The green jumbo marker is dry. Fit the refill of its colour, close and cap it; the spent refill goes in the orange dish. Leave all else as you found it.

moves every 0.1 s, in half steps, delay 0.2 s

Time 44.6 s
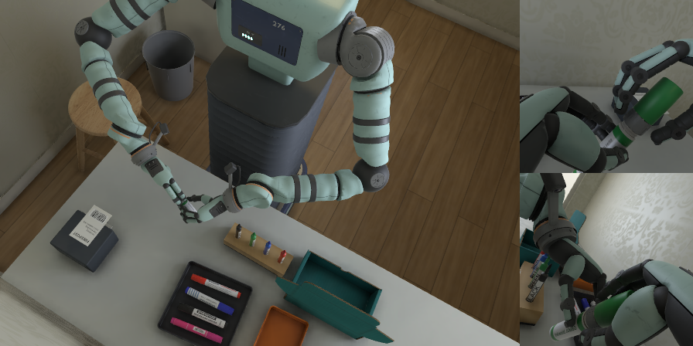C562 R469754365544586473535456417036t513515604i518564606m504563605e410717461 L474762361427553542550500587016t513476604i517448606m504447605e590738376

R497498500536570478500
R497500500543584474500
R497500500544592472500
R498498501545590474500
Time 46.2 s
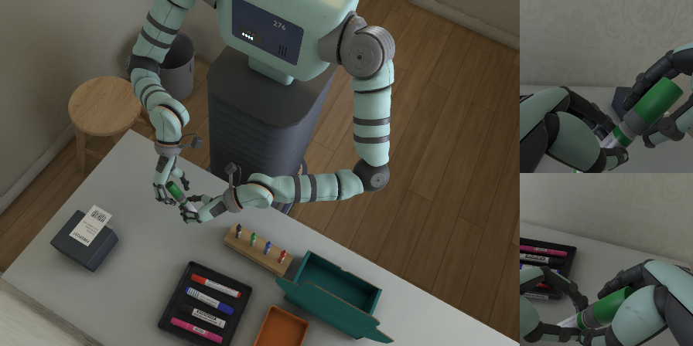C562 R469754365544586473432511427036t513515604i518564606m504563605e438743457 L474762361427553542550500587016t513476604i517448606m504447605e590738376

Rm500495500
R498498501t500505500i500494500m500495500
Rt500504500i500495500m500495500
R500498503497494502500t500504500m500496500
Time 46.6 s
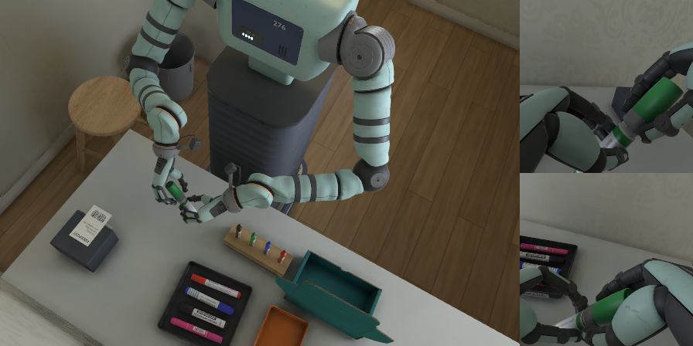C562 R469754364545585474433513427027t513519604i518558606m504559605e437743456 L474762361427553542550500587016t513476604i517448606m504447605e590738376

R501496502483466510500t500504500m500497500
R504496502466436518500t500505499i499495499
R502496503458422524500t500511497i499491497m500498498
R501496504458420524500t501516495i499487496m500496498
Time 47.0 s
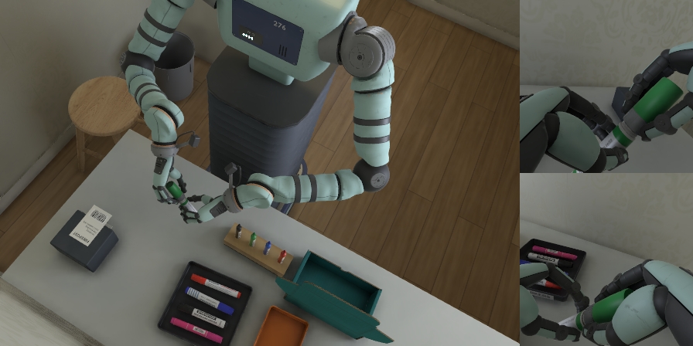C562 R469754364545586475441507419021t513521605i518555606m504555605e434742459 L474762361426553542550500587016t513476604i517448606m504447605e590738376

R502496503457418522500t501515495i499489496
R504494502457418522500t501516495i499487496m500494498
R500494503463428520500
R496496501466440518500i500487496 Lt505481494
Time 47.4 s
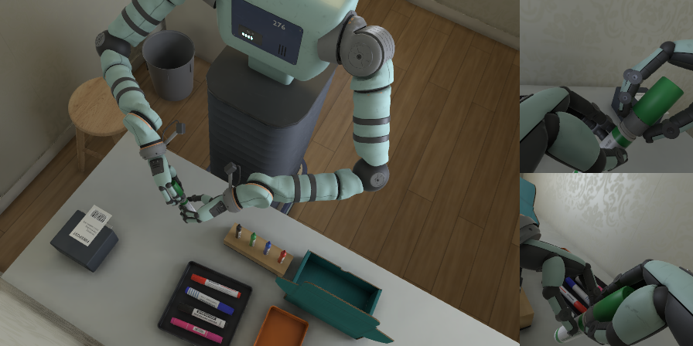C562 R470754364545586475499472404018t513524604i518554605m503555605e419732464 L474762361427553542550500587016t512476604i517448606m504446605e590738376

R497494500466440518500e516514481
R501492502463430520500
R505494504459420523500t501514496i499489497m500495499
R504494502457418522500i499490497
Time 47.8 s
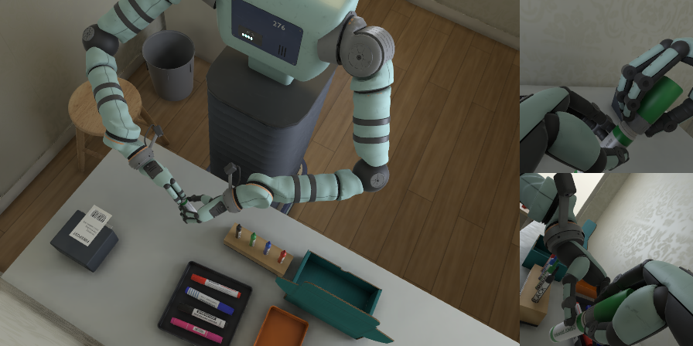C562 R469754364544586475555452432018t513523604i518553605m503554605e414723460 L474762361426553542550500587016t513476604i517448606m504447605e590738376

R503494500457420522500t501513497m501496499
R502496503456420525500t501511497i500492497
R502496503457418526500t501509498i500493498m501498499
R502496503459418525500t501507498i500495498
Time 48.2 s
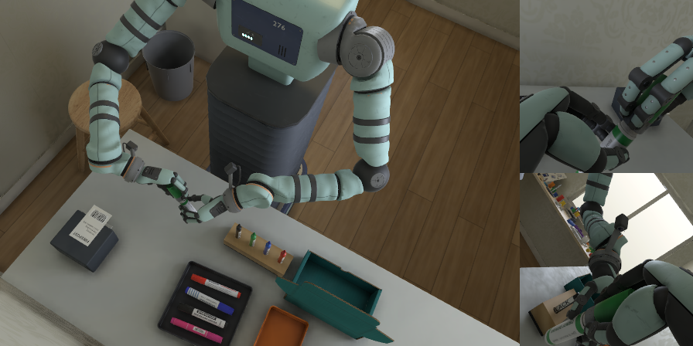C562 R469754365546585474587451494018t513523604i517553606m503554605e422725449 L474762361426553542550500587016t513476604i517448606m504447605e591738376

R502496503459420525500
R502496503457420526500i500496499
R501496504459420528500t501510498i500495499
R500496503459420528500t501516496i499491498m500497499
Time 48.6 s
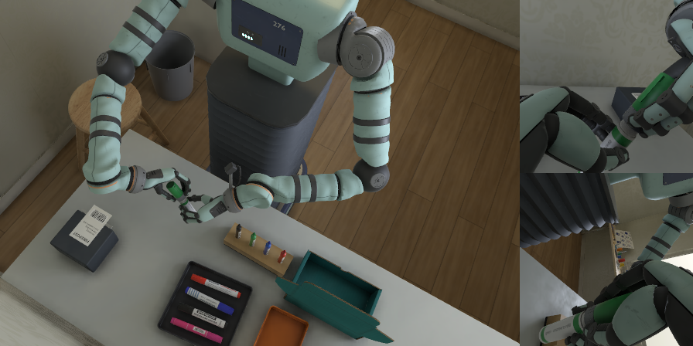C562 R469754365547585474577476559019t513521604i518553605m504554605e428717433 L474762361426553542550500587016t513476604i517448606m504447605e591738376

R500498503459420528500t501517495i499490496m500496498
R500498503457420526500t501516496i499490497
R500498503465432523500t501513496i500491497
R500496503481464514500t501513497m500496499
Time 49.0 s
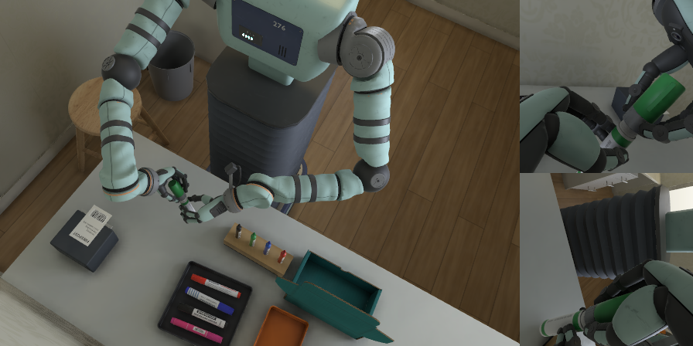C562 R469754365546585474537508592018t513522604i518553606m504554605e434710425 L474762361426553542550500587016t513476604i517448606m504447605e591738376

R495488506t501512497i499492498m500497499
R482468513
R475450516t501511498i499493498
R473448517t501509498i500494498m500497499
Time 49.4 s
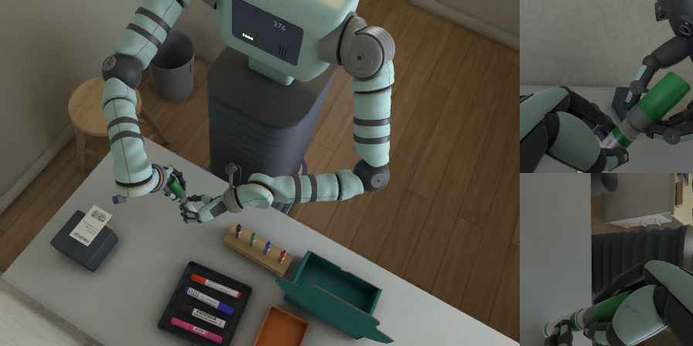C562 R469752365546585475506526596018t513522604i518553606m504554605e435709424 L474762361426553542550500587016t513476604i517448606m504447605e591738376

R479458515t501508498m500498499
R490478510t501507499i500496499 Lt502481494
R498492504t501506499
Rt501508499i499495499
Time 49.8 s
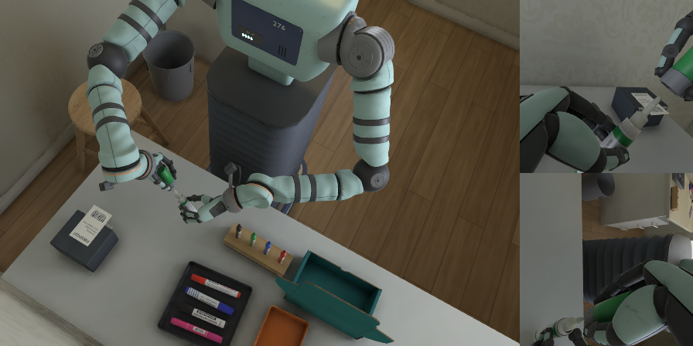C562 R464743368545585474506526596019t513522605i518553606m504554605e428703426 L474762361427553542550500587016t513476604i517448606m504447605e591738376

Rm500498500
R502498509503504500500t501506499i499496499m500499500
R502498523507520500500t501505499
R502500536510538500500t500504499i500497499
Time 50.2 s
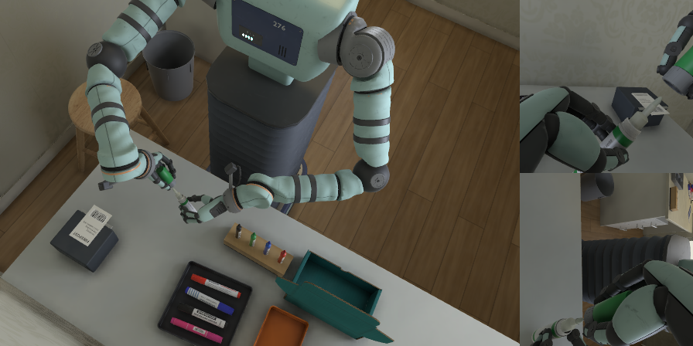C562 R463742368545586475506525597019t513522605i518553606m504554605e427703426 L474762361427553542550500587016t513476604i517448606m504447605e591738376

R502506543516552501500t500503499m500499500
R504512542520558500500
R503522535519560499500i500498499
R503532525519560499500
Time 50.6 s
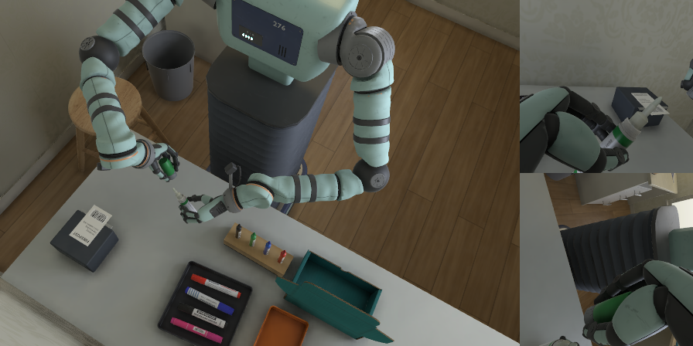C562 R464744376535589470536517592020t513521605i518553606m504554606e421706433 L474762361427553542550500587016t513476604i517448606m504447605e591738376

R505540516522560499500t501505499i500497499
R504546509520560500500t501508498i499495499m500498499
R505550506517558500500t501510497i499493498m500497498
R504552505519560499500t501510497
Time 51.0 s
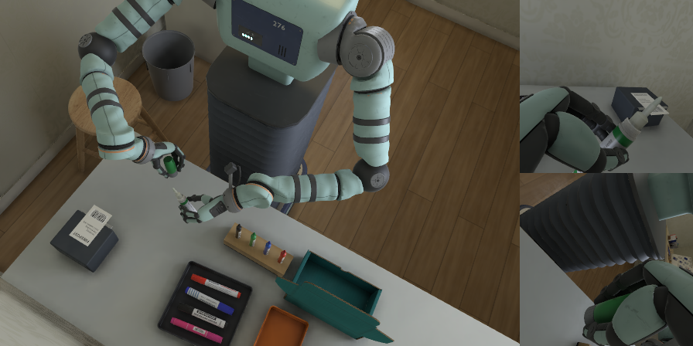C562 R464752380521593471574504567020t513522605i518554606m504554606e417713443 L474762361427553542550500587016t513476604i517448606m504447605e591738376

R502552506520560500500t501511498i500492498m500496499
R502552506518560501500t501514497i500490497
R502550503517560500500t501515496i500489497m500495499
R502550503517560500500t501513496i499491497
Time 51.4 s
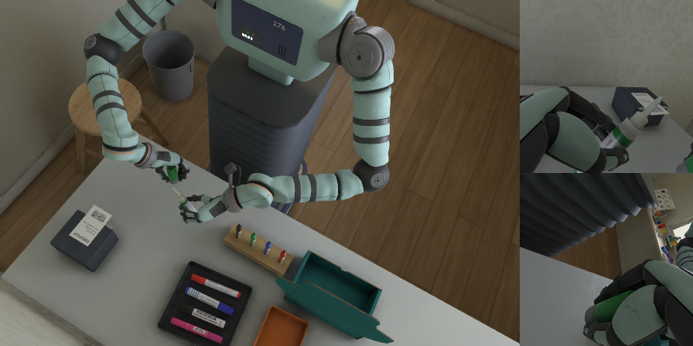C562 R464763381511597477594497533018t513523604i518553606m503554605e417720450 L474762361427553542550500587016t513476604i517448606m504447605e590738376

R502552503518558501500t501510498i499493498m500497499
R502554503518556501500t501507498i499495498m500498499
R502556503516552501500t501506499i499496499
R502556503510540500500t501505499i500497499m500499499
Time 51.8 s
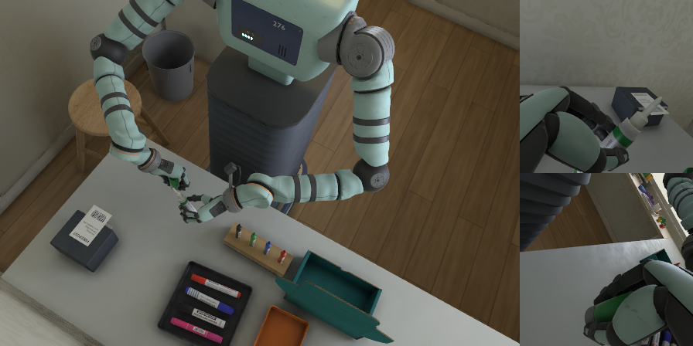C562 R464775382502599489599497487018t513523604i518553606m503554605e418727456 L474762361427553542550500587016t513476604i517448606m504447605e590738376

R502550503504518499500
R501542502i500496499
R501536502t501507499i499495499m500498500
R501524502t501509498i499494498m500497499
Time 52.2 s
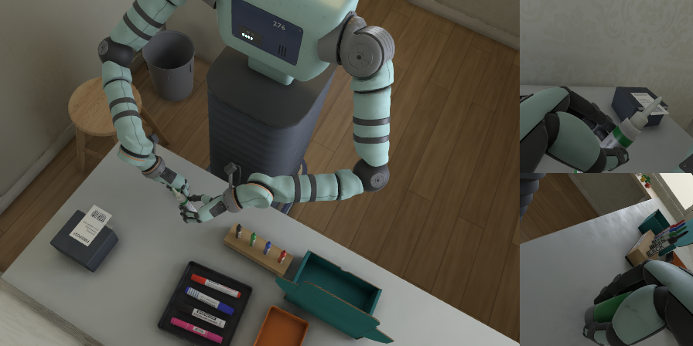C562 R464789382500600498591499459019t513522605i518553606m503554605e422732459 L474762361427553542550500587016t513476604i517448606m504447605e590738376

R500510503
Rt501507498
R501496502i500495499m501498500
hold
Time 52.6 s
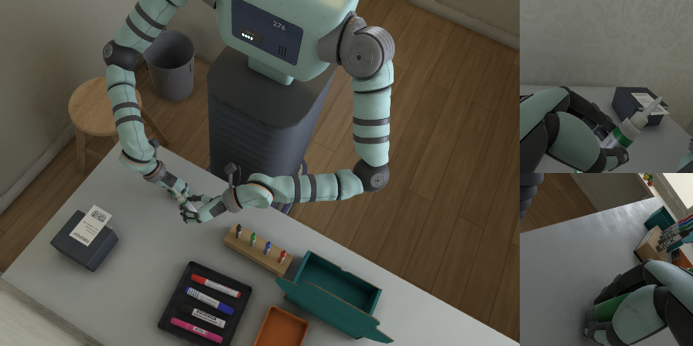C562 R464794382500600497591499459018t513522605i518553605m503554605e424735459 L474762361427553542550500587016t513476604i517448606m504447605e590738376

Rt501510497i500493498m501497499
Rt501509498i500494498m500497499
R501498502500502500500t500503499i500498499m500499499 Lm499504498
R501498502500504500500t500499500i500501500m500501500
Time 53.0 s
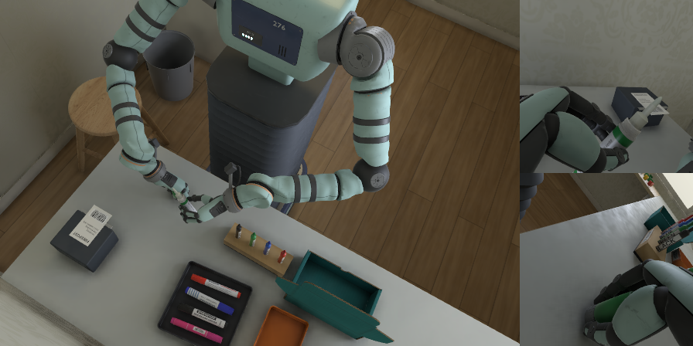C562 R464794382500600497591499459018t513523604i518553606m504554605e424735459 L474762361427553542550500587016t513476604i517448606m504447605e590738376

Rt500499500i499501500m500501500
Rt500498500i500502500m500502500
Rt500498500i500503500m500503500
R501494502t500495500i500505500m500505500
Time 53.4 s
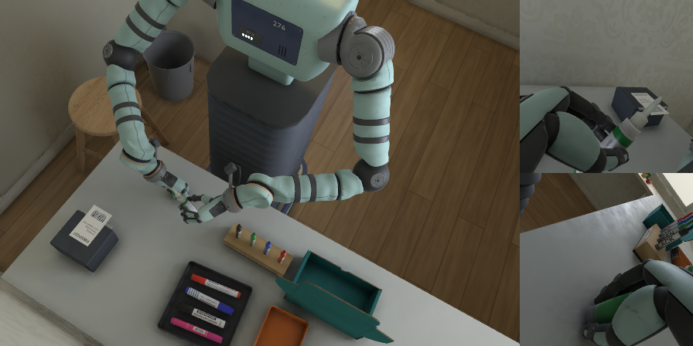C562 R464794382500600497591499458021t513521604i518554606m504555605e424735460 L474762361427553542550500587016t513476604i517448606m503447605e590738376

R501472502t500491500i500511500m500510500
R501446502m500509500
R500426503501498502500t500495500
R501416502500498500500
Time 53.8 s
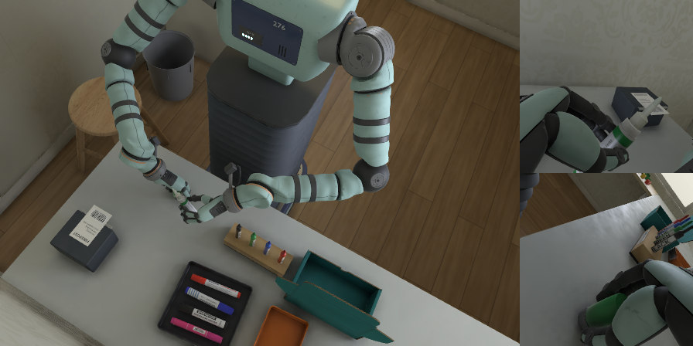C562 R464790382500600497591499458035t513515604i518562606m504563606e423734460 L474762361427553542550500587016t513476604i517448606m503447605e590738376

R504410502497498492500
R508406501494500485500
R513402500489502478500
R516398501486502471500
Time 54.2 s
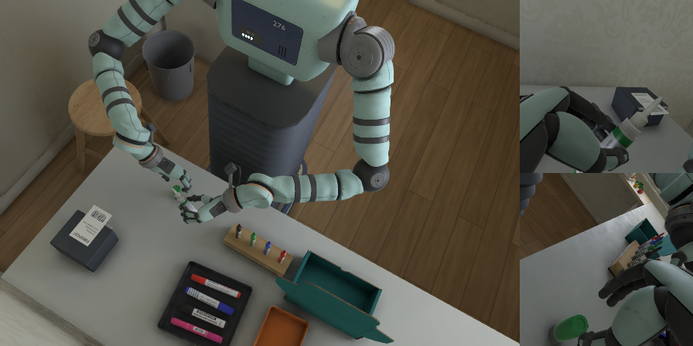C562 R465772382503600495591495459042t512511604i518566606m504567605e417727459 L474762361427553542550500587016t513476604i517448606m503447605e590738376

R511402492485500466500
R502408476484502465500
R487426455485502466500
R475450439485502469500
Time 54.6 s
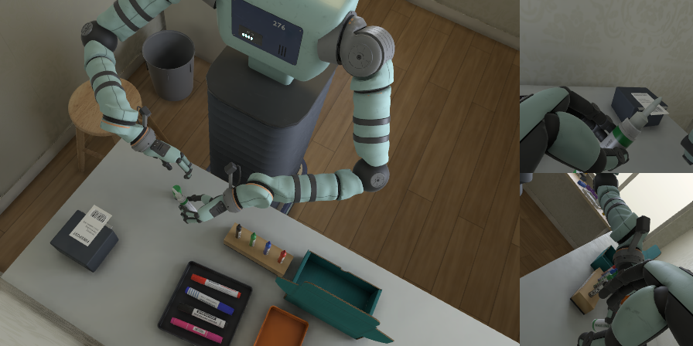C562 R468753381521597487588475459043t512511604i518566606m504567605e413723462 L474762361427553542550500587016t513476604i517448606m503447605e590738376

R482482446489502478500
R500510463493502488500
R512528479
R519536489
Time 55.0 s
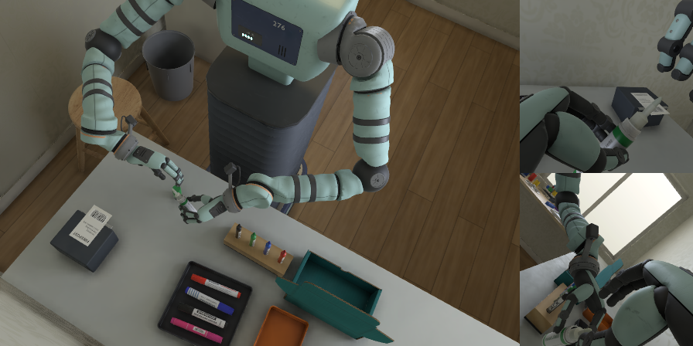C562 R465743369542588477579452462043t512511604i518566606m504567605e416724457 L474762361427553542550500587016t513476604i517448606m503447605e590738376

R521536492 Lt502482495
R520534493500500500500
R512520496
R506506498
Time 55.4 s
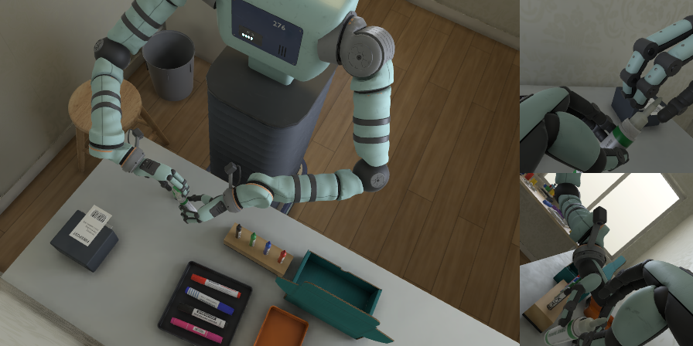C562 R468750366543587476578451462043t512511604i518566606m504567605e421729455 L474762361427553542550500587016t513477605i517448606m503447605e590738376

hold
hold
hold
hold
R500496503
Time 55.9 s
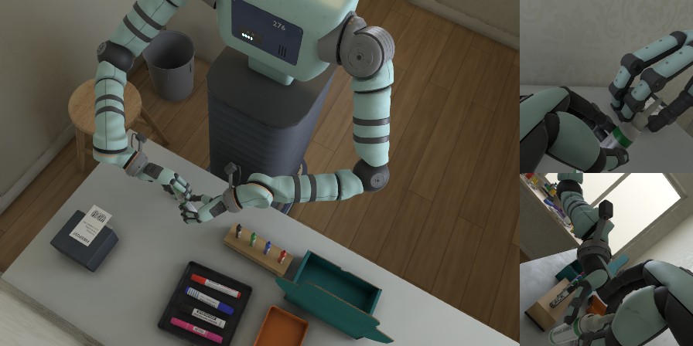C562 R470753365543587476578451462043t512511604i518566606m504567605e423730454 L474762361427553542550500587016t512477605i517448606m503447604e590738376

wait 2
R498498501499500498500t500503500i499498500m500498500 Lt502481494m501503499
R497500502t500506500i499495500m500495500
R497500502496500498500i500495500m500495500
R498500501t500505500i500494500m500495500
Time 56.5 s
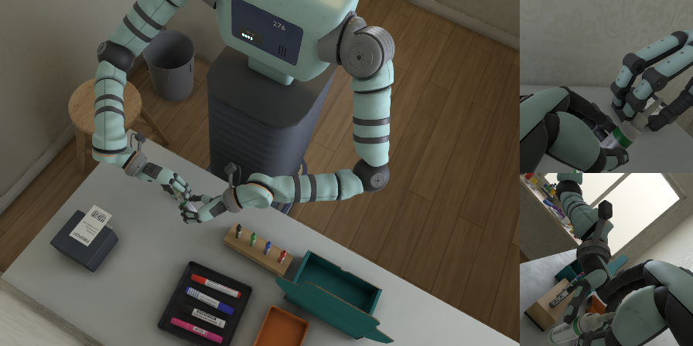C562 R469753365544586475578450462041t513513604i518566606m504566605e423730454 L474762361427553542550500587016t512477605i517448606m503447605e590738376

Rt500504500i500495500m500495500
R501500502t500504500
Ri500497499m500498499
Rt500501500i500499500m500499500
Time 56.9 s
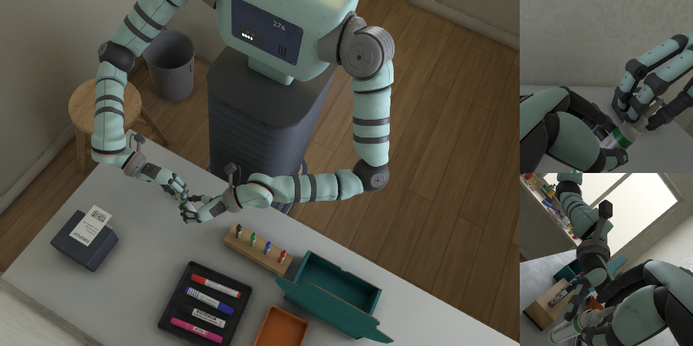C562 R469753365544586474577449463028t513518604i518559606m504560605e423731454 L474762361427553542550500587016t512476605i517448606m503447605e590738376

Rt500501500i500497500m500497500
R502496503t500504500i500496500m500496500
R504498505i500495500m500495500
Rt500505500i500495500m500495500
Rt500504500i500495500m500495500
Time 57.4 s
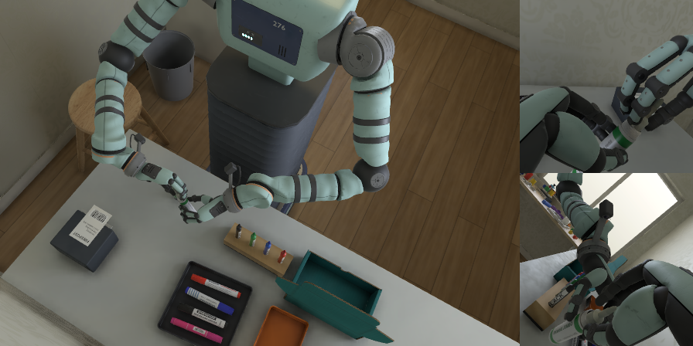C562 R469754365544586474577449463020t513522604i518554605m504555605e423731455 L474762361427553542550500587016t511476605i517448606m503447605e590738376

Rt500504500i500495500m500495500
Rt500504500i500495500m500495500
Rt500504500i500494500m500495500
Rt500499500i500499500m500497500
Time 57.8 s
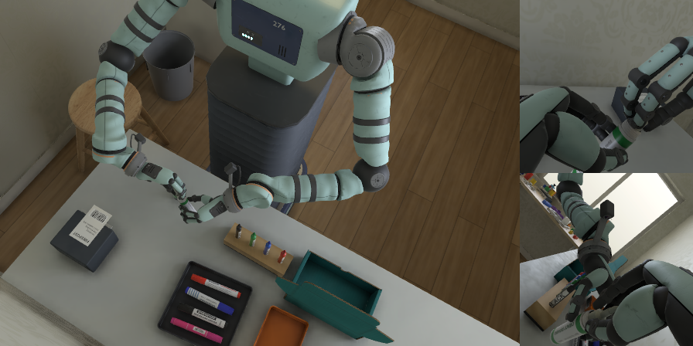C562 R469754365544586474577449463010t513526605i518549606m504550605e423731455 L474762361427553542550500587016t511476605i517448606m503447605e590738376

Rt500505498i500497498m500499499 Lt504481494i500515494m500504498
Rt501511496i500494497m500498498
Rt501515495i499492497
Rt501513496m500497498
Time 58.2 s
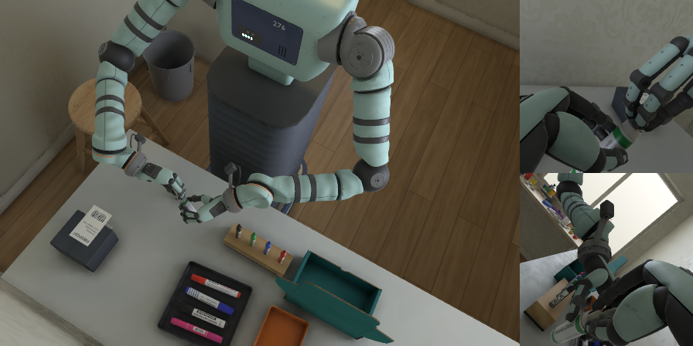C562 R469754365544586474577449463008t513526605i518547605m504548605e423731455 L474762361427553542550500587016t512477605i518449606m503447605e590738376

R500496503t500508498i499495498m500497499
R496486505
R492476509t500507498
R485464513
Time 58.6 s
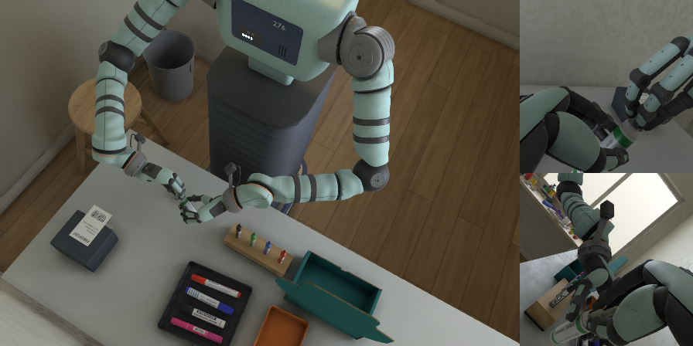C562 R469754365544586474577449463006t513528604i517547605m503548605e423731455 L474762361427553542550500587016t512477605i519449606m503447604e590738376

R480454517
R477448519
R476448518
R477448519
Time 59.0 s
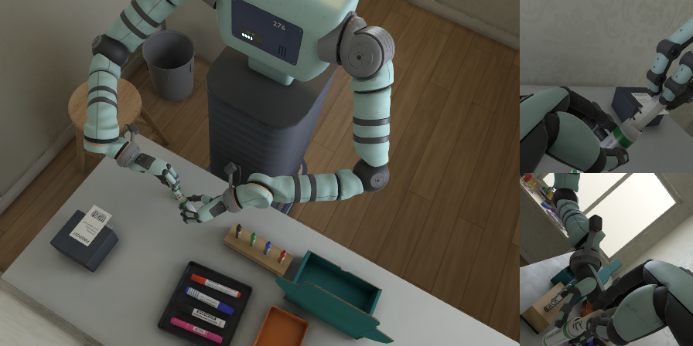C562 R465746368544586474577449463007t513528604i517547605m503548605e419728457 L474762361427553542550500587016t512477605i519449606m503447604e590738376

R479448518
R480452517
R483460515 Lt504481494i498514495
R492474509
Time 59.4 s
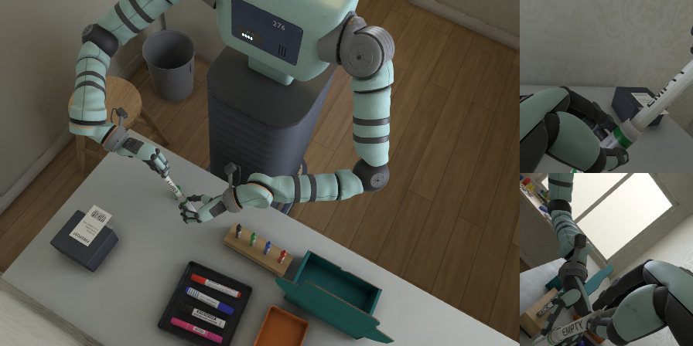C562 R459735372544586474577449463007t513528604i517547605m503548605e414723460 L474762361427553542550500587016t512477605i519449606m503447604e590738376

hold
hold
hold
hold
